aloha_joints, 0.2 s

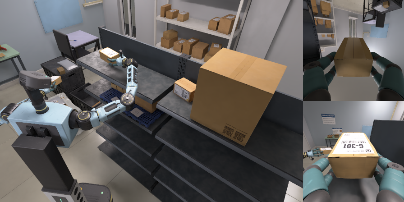R joints 98 58 -73 68 140 -55 36, 652 -260 436, 59 79 -20, 81 -59 6, 83, tips 19 -49 131, 19 50 131, -19 50 131, -19 -49 131. L joints 3 60 -18 112 -30 -29 -2, 610 352 163, 100 2 -4, -2 100 1, 72, tips 19 44 131, 19 -44 131, -19 -44 131, -19 44 131. Torso joints 924. Base. Camera -645 -714 1161, 75 9 -65, 13 -99 1
[0.057, 1.045, -0.317, 1.954, -0.531, -0.510, -0.039, 0.64, 0.019, 0.044, 0.131, 0.019, -0.044, 0.131, -0.019, -0.044, 0.131, -0.019, 0.044, 0.131, 1.702, 1.009, -1.275, 1.190, 2.450, -0.954, 0.626, 0.74, 0.019, -0.049, 0.131, 0.019, 0.050, 0.131, -0.019, 0.050, 0.131, -0.019, -0.049, 0.131, 0.924, 0.000, 0.000, 0.000]

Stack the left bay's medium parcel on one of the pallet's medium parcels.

[0.050, 1.046, -0.311, 1.958, -0.536, -0.511, -0.035, 0.51, 0.019, 0.035, 0.130, 0.019, -0.028, 0.130, -0.019, -0.028, 0.130, -0.019, 0.028, 0.130, 1.699, 1.014, -1.273, 1.197, 2.454, -0.950, 0.625, 0.61, 0.019, -0.033, 0.131, 0.019, 0.026, 0.131, -0.019, 0.026, 0.131, -0.019, -0.025, 0.131, 0.924, 0.000, 0.000, 0.000]
